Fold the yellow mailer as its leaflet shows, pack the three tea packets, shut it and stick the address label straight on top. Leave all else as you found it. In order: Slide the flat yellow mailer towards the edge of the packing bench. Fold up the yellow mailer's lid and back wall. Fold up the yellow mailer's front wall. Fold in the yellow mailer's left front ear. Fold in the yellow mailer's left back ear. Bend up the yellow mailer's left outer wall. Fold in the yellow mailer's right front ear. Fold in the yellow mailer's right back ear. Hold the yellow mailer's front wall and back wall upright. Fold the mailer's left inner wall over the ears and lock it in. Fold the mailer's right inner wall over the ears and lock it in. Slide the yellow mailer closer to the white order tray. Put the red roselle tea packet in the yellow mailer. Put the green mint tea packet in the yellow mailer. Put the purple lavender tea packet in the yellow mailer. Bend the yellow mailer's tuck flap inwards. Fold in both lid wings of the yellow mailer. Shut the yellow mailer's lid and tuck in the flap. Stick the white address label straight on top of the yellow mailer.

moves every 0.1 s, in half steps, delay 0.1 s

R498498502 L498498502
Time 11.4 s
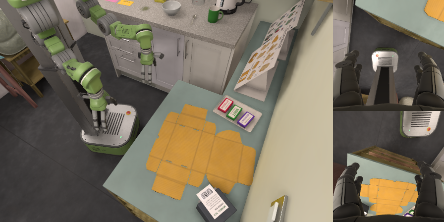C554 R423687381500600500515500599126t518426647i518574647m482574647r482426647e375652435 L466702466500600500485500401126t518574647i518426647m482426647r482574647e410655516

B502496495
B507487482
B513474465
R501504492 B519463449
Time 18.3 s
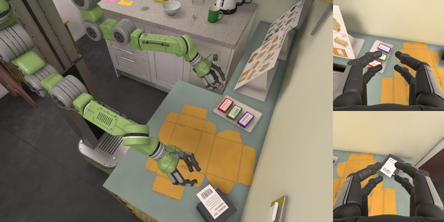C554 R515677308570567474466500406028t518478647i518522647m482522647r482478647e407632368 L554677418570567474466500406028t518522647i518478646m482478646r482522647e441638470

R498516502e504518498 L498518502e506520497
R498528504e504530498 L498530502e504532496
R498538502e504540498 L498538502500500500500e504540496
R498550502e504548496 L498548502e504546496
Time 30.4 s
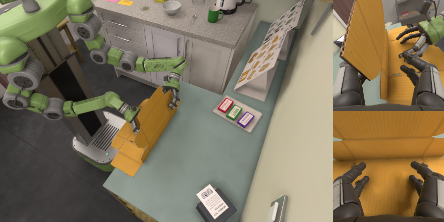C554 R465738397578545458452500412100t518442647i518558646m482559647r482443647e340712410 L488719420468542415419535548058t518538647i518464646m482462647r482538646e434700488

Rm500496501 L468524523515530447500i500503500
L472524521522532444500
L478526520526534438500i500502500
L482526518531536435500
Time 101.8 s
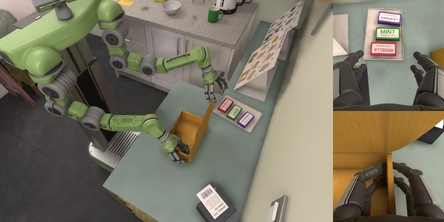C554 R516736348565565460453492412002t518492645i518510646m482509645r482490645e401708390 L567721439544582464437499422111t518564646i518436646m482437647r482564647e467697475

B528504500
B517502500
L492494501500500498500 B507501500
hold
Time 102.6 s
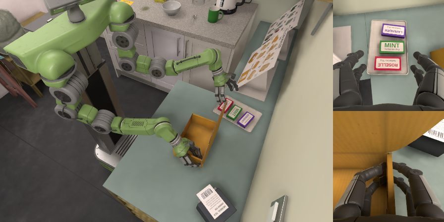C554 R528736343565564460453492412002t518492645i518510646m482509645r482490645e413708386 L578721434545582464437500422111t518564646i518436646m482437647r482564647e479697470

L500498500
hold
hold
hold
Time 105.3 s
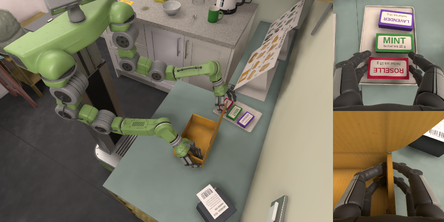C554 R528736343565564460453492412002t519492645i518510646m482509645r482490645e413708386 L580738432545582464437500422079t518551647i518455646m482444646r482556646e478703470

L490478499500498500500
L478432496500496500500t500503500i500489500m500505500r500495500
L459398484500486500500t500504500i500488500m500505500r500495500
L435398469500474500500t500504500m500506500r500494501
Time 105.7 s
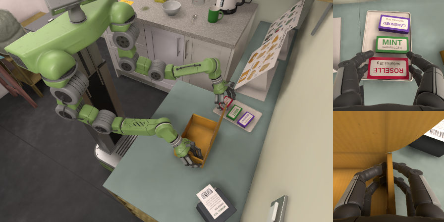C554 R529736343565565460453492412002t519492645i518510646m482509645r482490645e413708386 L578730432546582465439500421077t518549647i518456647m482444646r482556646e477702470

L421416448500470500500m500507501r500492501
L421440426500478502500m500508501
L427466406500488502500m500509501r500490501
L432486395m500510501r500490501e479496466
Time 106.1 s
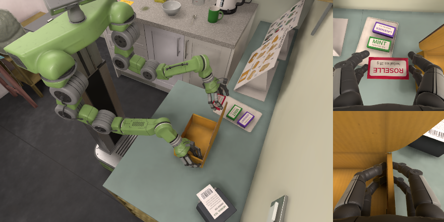C554 R528736343565564460453492412002t519492645i518510646m482509645r482490645e413708386 L563715420551582473454500411086t518551647i518449646m482444646r482556646e468697466

L435496391m500511501r500489501e484500464
L435498391m500512501r500488501e490496463
L437500391e492494461
L439504391m500513501r500487501e493492455
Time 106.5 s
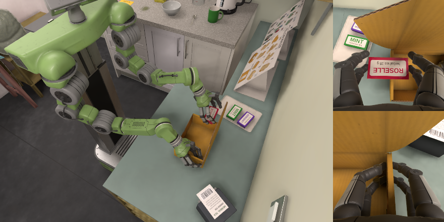C554 R528736343565565460453492412002t519492645i518510646m482509645r482490645e413708386 L550714397551582474455500411087t518551647i518449646m482444646r482555646e465697459

L448528404m500514501r500486501e494502461
Re502500500 L465564426e493520473
L481590454m500515500r500485500
L492590479m500516500r500484500
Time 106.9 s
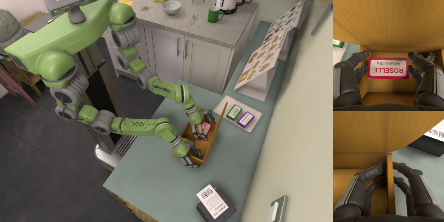C554 R528736343565564460453493412002t519492645i518510646m482509645r482490645e413708386 L541724378551582475455500411087t518552647i518449646m482445646r482555646e463697451

L498576498
Rt500531480i500454465m500456463r500544465 L500558504m500517500r500483500
L500534502m500518500
L498514502r500482500
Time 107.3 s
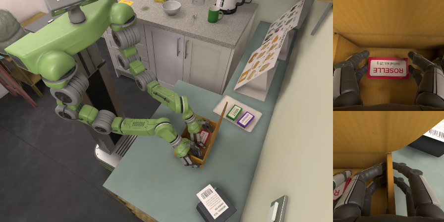C554 R528736343565565460453492412002t519492645i518510646m482509645r482490645e413708386 L540738377551582474455500411087t518552647i518449646m482445646r482555646e461703452

Lm500519500r500481500
Lm500520500
Lr500480500
Lt500507500i500493500m500513502r500487502
Lt500512500i500487500m500507503r500494503
Lt500511500m500505504r500495504
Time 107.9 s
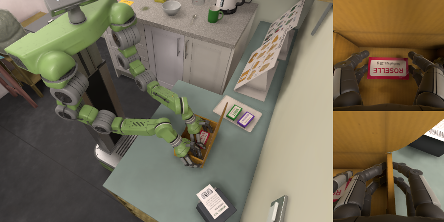C554 R528736343565565460453492412002t519492645i518510646m482509645r482490645e413708386 L540739377551582474455500411089t518553647i518448647m482445646r482555646e461704452

Lm500503503r500497503
L500506502m500502502r500498502
Lm500501501r500499501
Lm500499500r500501500
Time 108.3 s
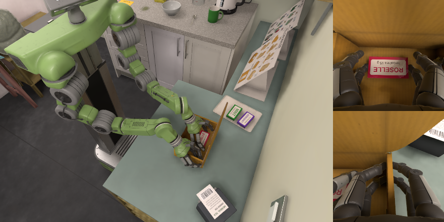C554 R528736343565565460453493412002t519492645i518510646m482509645r482490645e413708386 L540738377551582474455500411111t518564647i518436647m482444649r482557649e461704452

Lm500498500r500502500
L501480506m500496499r500503499
L503430512m500495499r500504499
L509392529m500495498r500505498
L519390554m500496498
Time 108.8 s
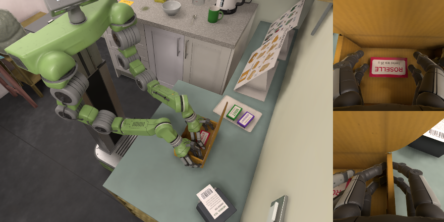C554 R528736343565565460453493412002t519492645i518510646m482509645r482490645e413708386 L541733378551582474455500411112t518564647i518436647m482441648r482559648e462702452

L534420582m500497499r500503499
L550458604m500493499r500502499
L561486613
L563496615
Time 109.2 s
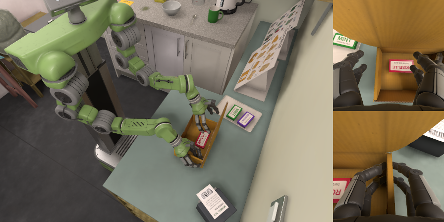C554 R528736343565565460453493412002t519492646i518510646m482508645r482490645e413708386 L547716393551582473454499411112t518564647i518436647m482437647r482563647e463697457

L563498613
L565500611
L577504590502504498500
L597514558502514498500
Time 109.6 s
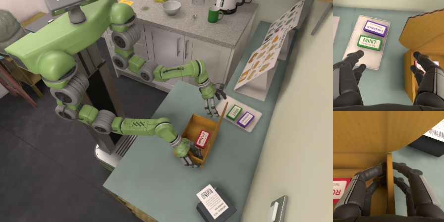C554 R528736343565565460453493412002t519492646i518510646m482508645r482490645e413708386 L561716416551582473454499411112t518564647i518436647m482436647r482564646e467697464

L612524524500522500500
L621528496500528500500
L596520486500522498500
L545506489
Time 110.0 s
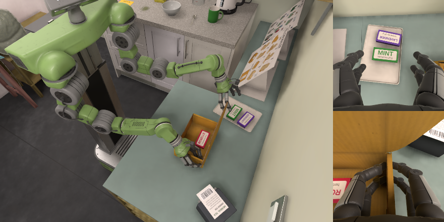C554 R528736343565565460453492412002t519492646i518510646m482508645r482490645e413708386 L583720423546582467442499419112t518564647i518436647m482436647r482564646e484693465

L507498495500504498500
hold
L496498498500500498500
hold
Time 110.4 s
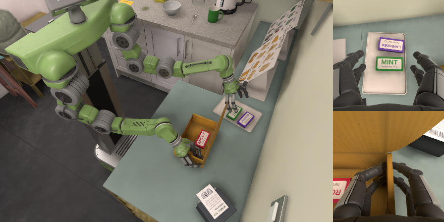C554 R528736343565565460453493412002t519492646i518510646m482508645r482490645e413708386 L589721422544582464438500422112t518564647i518436647m482436647r482564646e490691464

hold
L501528492
L503556486500502500500
L503568486
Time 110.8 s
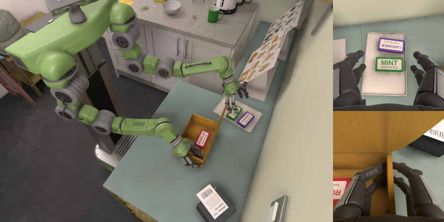C554 R528736343565565460453492412002t519492646i518510646m482509645r482490645e413708386 L590724421545582465438500422112t518564647i518436647m482436647r482564646e489692464

L503558490
L500548496
L498536500
L498518502
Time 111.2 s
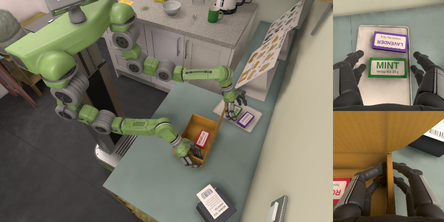C554 R528736343565565460453492412002t519492646i518510646m482508645r482490645e413708386 L591736419544582464437500422112t518564647i518436647m482436647r482564646e489696463

L498506500
hold
Lm500501500r500499501
Lt500496500i500503500m500502500r500496501
Lt500490500i500509500m500508500r500490501
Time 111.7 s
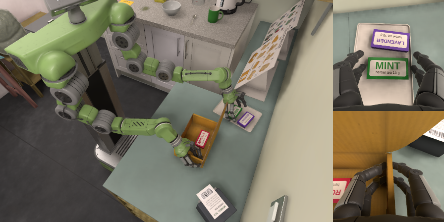C554 R528736343565564460453492412002t519492646i518510646m482508645r482490645e413708386 L591738419545582464437500422112t518564647i518436647m482435647r482565646e489697463

Ri499455466m499456462 Lt500488500i500512500m500512500r500487500
Li500505500m500512500
Li500505500m500505500r500494501
Lt500502500i500502500r500496501
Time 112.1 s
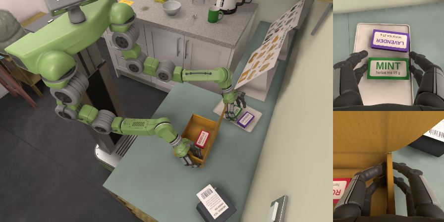C554 R528736343565565460453492412002t519492646i518510646m482508645r482490645e413708386 L591738419544582464437500422090t518552647i518446647m482443646r482559646e489697463

Lt500505501i500507501m500507501r500490502
Lt500501501i500511501m500512502r500485502
Lm500512501
Li500507500
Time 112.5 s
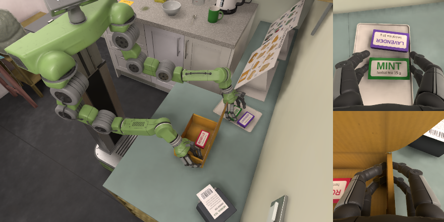C554 R528736343565565460453492412002t519492646i518510646m482508645r482490645e413708386 L591738419545582464437500422087t518555648i518452647m482445647r482559646e489697463

hold
hold
L494498503
L479460508500498500500
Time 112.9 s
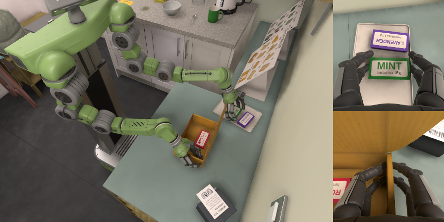C554 R528736343565565460453492412002t519492646i518510646m482508645r482490645e413708386 L591738419545582464437500422079t518553648i518458647m482447647r482559646e489697463

Re502498500 L460416514500494500500e473496505
L431400521500484498500
L405416522500476500500
L391432507500474500500
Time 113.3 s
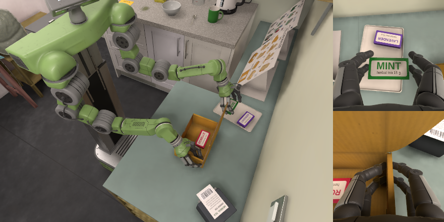C554 R528736343565565460453492412002t519492646i518510646m482508645r482490645e413708386 L581724422548582468444500417079t518553648i518458647m482446647r482557647e483697464

L393444483500478502500
L407466444502486502500
L423484410
L431494390
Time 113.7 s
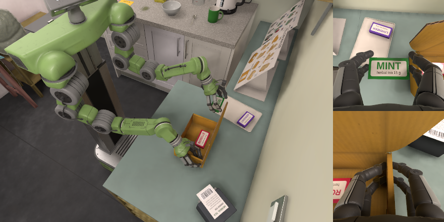C554 R528736343565564460453492412002t519492646i518510646m482508645r482490645e413708386 L561715416552582474455500411079t518553648i518458647m482446647r482557647e467697464

L433496387
L433498389
L437504391
L448528400
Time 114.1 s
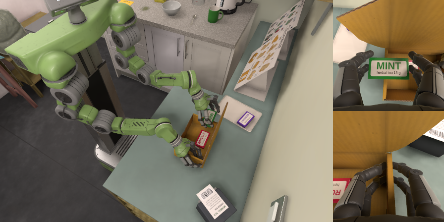C554 R528736343565565460453492412002t519492646i518510646m482508645r482490645e413708386 L547714392551582475455501411079t518553648i518458647m482446647r482557647e464695457

L460556416
L477576447
L490580479
L498568498
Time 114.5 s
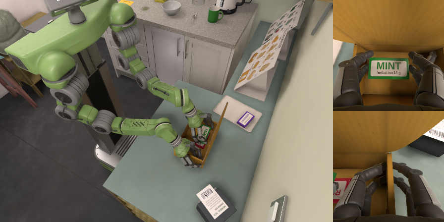C554 R528736343565565460453493412002t519492646i518510646m482508645r482490645e413708386 L540727377551582475455501411079t518553648i518458647m482446647r482557647e463697450

Rt500530481r499544464 L500548504
L500522502
L498508502
hold
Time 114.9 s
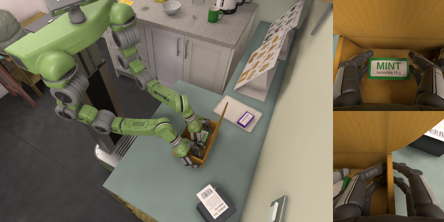C554 R528736343565565460453492412002t519492646i518510646m482508645r482490645e413708386 L540735377551582474455500411079t518553648i518458647m482446647r482556647e461701451

hold
Lr500488501
Lt500503500i500495500m500506501r500493501
Lt500507499i500485500m500497501r500501501
Lt500510499i500479499m500491500r500507500
Lt500508499i500482499m500491500r500508500
Li500490499
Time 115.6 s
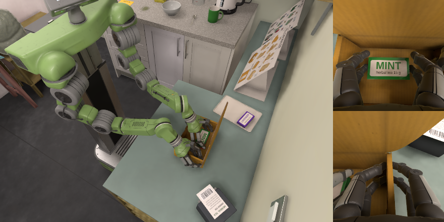C554 R528736343565565460453493412002t519492646i518510646m482508645r482490645e413708386 L540736377551582475455500411097t518559647i518446648m482442647r482559647e461701451

Lr500502500
hold
hold
hold
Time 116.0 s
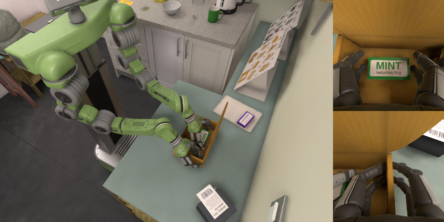C554 R528736343565565460453492412002t519492646i518510646m482508645r482490645e413708386 L540735377551582475455500411111t518564647i518436647m482436647r482564647e461701451

L500490502
L501448510
L506404523
L519402552
L534428582
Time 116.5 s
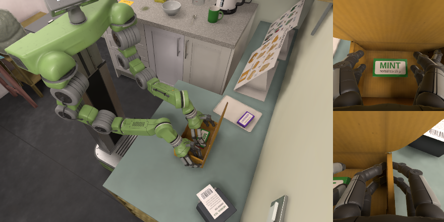C554 R528736343565565460453493412002t519492646i518510646m482508645r482490645e413708386 L541725379551582474455500411111t518564647i518436647m482436647r482564647e462698452

L549462606m500497499
L559486613
L563498613500500500500
L563500613
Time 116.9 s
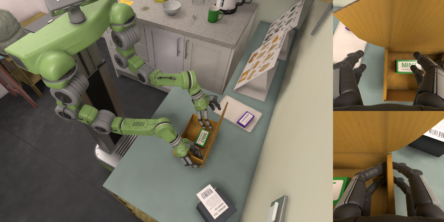C554 R528736343565565460453492412002t519492646i518510646m482508645r482490645e413708386 L550716398551582474455500411112t518564647i518436647m482436647r482564647e464696459

L567500607
L575502596500502498500
L591508554493520489500
L606514509488536481500
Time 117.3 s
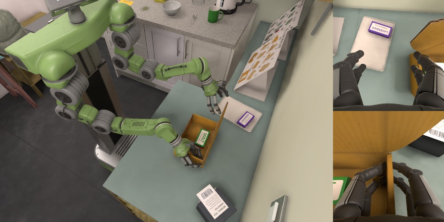C554 R528736343565565460453492412002t519492646i518510646m482508645r482490645e413708386 L565716420551582473454500411112t518564647i518436647m482436647r482564647e468696465

L613518475486538478500
L613516457488530483500
L610514445493518487500
L601510440
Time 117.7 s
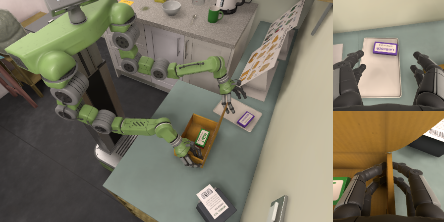C554 R528736343565565460453492412002t519492646i518510646m482508645r482490645e413708386 L588720418551573454434499425112t518564647i518436647m482436647r482564647e485695466

L563504456
hold
hold
hold
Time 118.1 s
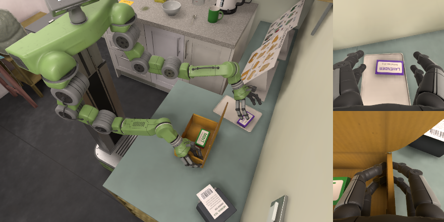C554 R529736343565565460453492412002t519492646i518510646m482508645r482490645e413708386 L603721410551571452431500427112t518564647i518436647m482436647r482564647e497689461

hold
hold
L500500498
L498500498
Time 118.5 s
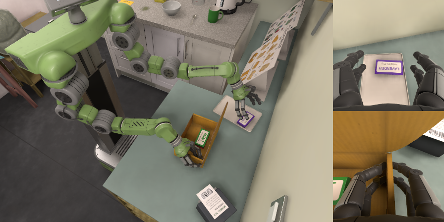C554 R528736343565565460453492412002t519492646i518510646m482508645r482490645e413708386 L602721409552571452431500427112t518564647i518436647m482436647r482564647e497689461

hold
hold
hold
hold
L503528494500502500500
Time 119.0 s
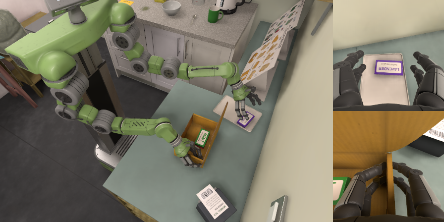C554 R528736343565565460453492412002t519492646i518510646m482508645r482490645e413708386 L602721409552571452431500427112t518564647i518436647m482436647r482564647e497690461

Ri499455467m500456461 L505556488500504500500
L505568488500504500500
L503558492500504500500
L500546496
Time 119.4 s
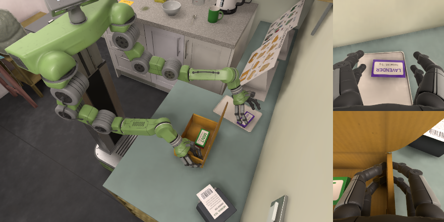C554 R528736343565565460453492412002t519492646i518510646m482508645r482490645e413708386 L604731407550571451430500429112t518564647i518436647m482436647r482564647e498692460

L498534500
L498518502
hold
Lr500499500
